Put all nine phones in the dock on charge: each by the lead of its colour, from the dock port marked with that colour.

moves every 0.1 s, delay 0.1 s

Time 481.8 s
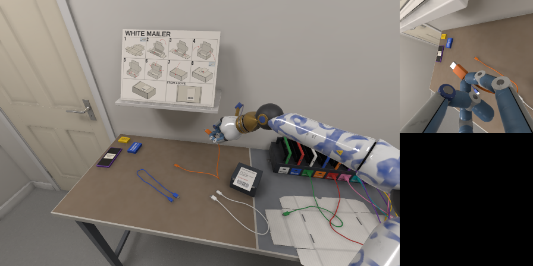C537 R522602387446562557550578462011t500527599i507503643m494502644e601568281

R583446486503525504500e514489444
R583445478503526504500e508488441
R580446470504526504500e502488440
R576447462504526503500e495489439
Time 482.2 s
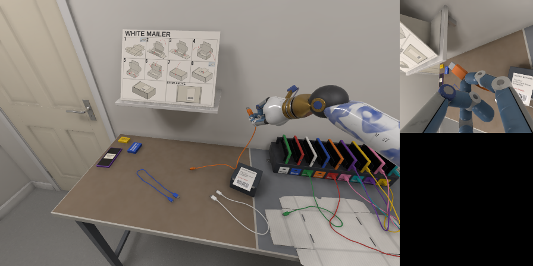C537 R562576379471555578525583451011t500527599i507503643m494502644e605564256

R568450456504525503500
R560453454504525502500
R553456452505525502500
R543461452504523501500
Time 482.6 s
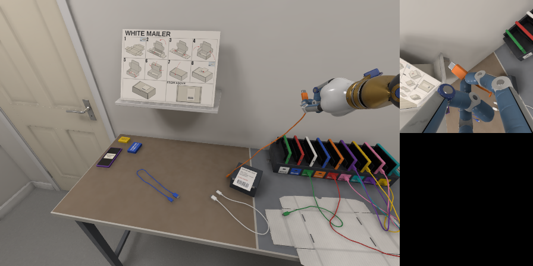C537 R587558362496550587506587450011t500527599i507503643m494502644e599560232

R535466454504521501500
R527471458503519501500
R520476464503517501500e474492474
R515480470502514500500e475492479
